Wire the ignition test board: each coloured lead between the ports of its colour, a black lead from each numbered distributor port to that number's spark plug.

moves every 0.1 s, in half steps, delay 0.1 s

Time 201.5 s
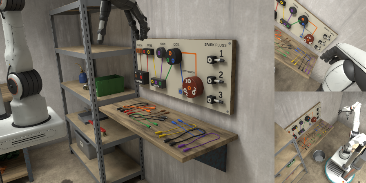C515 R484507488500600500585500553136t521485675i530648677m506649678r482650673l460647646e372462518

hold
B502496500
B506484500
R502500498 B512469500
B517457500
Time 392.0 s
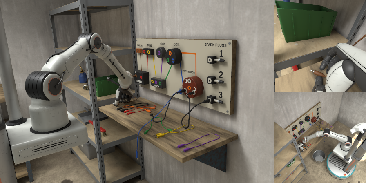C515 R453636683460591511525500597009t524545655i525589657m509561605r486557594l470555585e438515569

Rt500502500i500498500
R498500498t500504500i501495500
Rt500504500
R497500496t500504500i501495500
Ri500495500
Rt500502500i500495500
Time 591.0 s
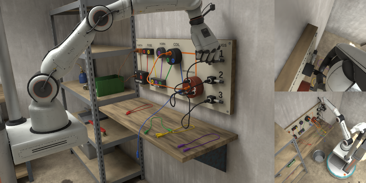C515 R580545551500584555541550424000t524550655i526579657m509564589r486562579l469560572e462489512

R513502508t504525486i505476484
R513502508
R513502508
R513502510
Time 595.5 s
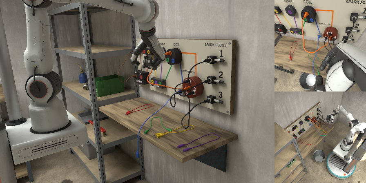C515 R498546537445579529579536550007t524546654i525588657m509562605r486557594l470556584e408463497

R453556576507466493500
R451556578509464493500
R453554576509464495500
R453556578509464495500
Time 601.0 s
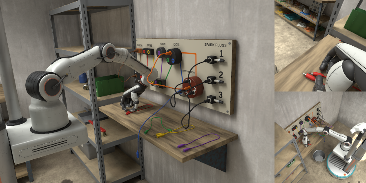C515 R476635636484595471424507565007t524546654i525588657m509562605r486557594l470556584e456527562

R499512496
R499498496t500499501
hold
hold
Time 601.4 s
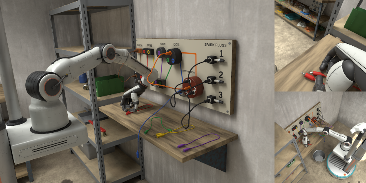C515 R476635636484595471424507565007t525546654i525588657m509562605r486557594l470556584e456528563

hold
hold
hold
Rt500502501i501497500
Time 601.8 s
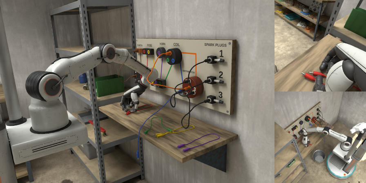C515 R476635636484595471424507565007t525546655i525588657m509562605r486557594l470556584e456528562

R496498497t500505500i501495500
Ri501494500
Rt500504500i500494500
R499500496i500495500
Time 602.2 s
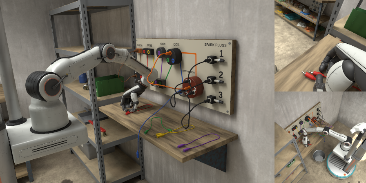C515 R476635636484595471424507565000t525550655i526583657m509562605r486557594l470556584e456528562

Rt500502500i501494500
Rt500498500i501494500
Rt501507496i502492495m500500499r500500499l500500499
Rt502517491i503485489m500500496r500500496l500500496
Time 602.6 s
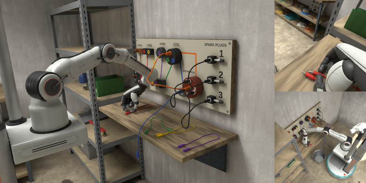C515 R476635636484595471424507565000t525550655i527577658m509562605r486557594l470556584e456528562

Rt504527485i505478483m500500495l501500496
R499500496i504478485m500500495r500500496l501501496
Rt503527485i504477484m500500495r500500496l501501496
Rt503526486m500500496r500500496
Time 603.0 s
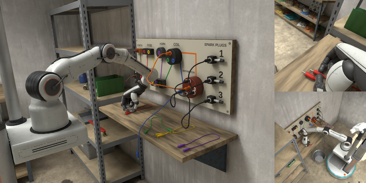C515 R476635636484595471424507565000t525552654i526577656m509562599r486557589l470556580e456528562

Rm500500496r500501496l501501497
Rm500500496r500501496l500501497
hold
R497502496t503526485m500500496r499501496l500501497
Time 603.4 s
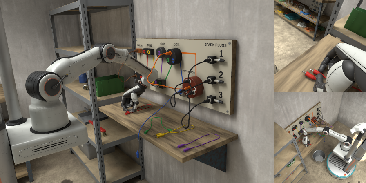C515 R476635636484595471424507565000t525552655i526578657m509562594r486558584l470558575e456528562

hold
R499500496m500501497r500501497l500501498
Rm500502498r500502498
hold
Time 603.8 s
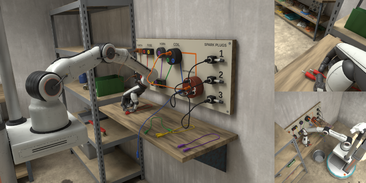C515 R476635636484595471424507565000t525552655i526578657m509563590r486559580l469559573e456528562

hold
hold
hold
hold
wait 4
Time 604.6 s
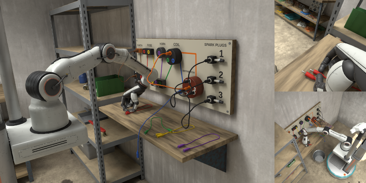C515 R476635636484595471424507565000t525552655i526578657m509564589r486560580l469559573e456528562

hold
hold
hold
hold
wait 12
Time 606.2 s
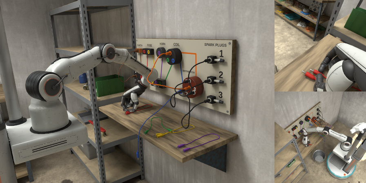C515 R476635636484595471424507565000t525552655i526578657m509564589r486560580l469559573e456528562

hold
hold
hold
hold
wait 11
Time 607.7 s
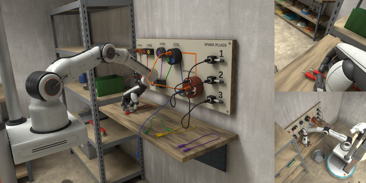C515 R476635636484595471424507565000t525552655i526578657m509564589r486560580l469559573e456528562

hold
hold
hold
hold
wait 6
